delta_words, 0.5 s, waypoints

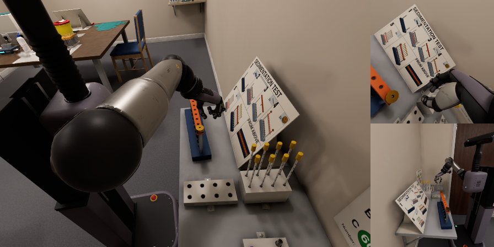R 42 377 443, 0 100 0, 99 0 16, 18, tips 13 25 104, 20 56 105, 5 55 104, -8 34 55. Base. Camera 1437, -6 67 74, 100 9 0

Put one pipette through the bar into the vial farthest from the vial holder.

R right 74 up 28 near 77 ccw 33 open 4t499497501i500500500m500502501r500500501 B500500500
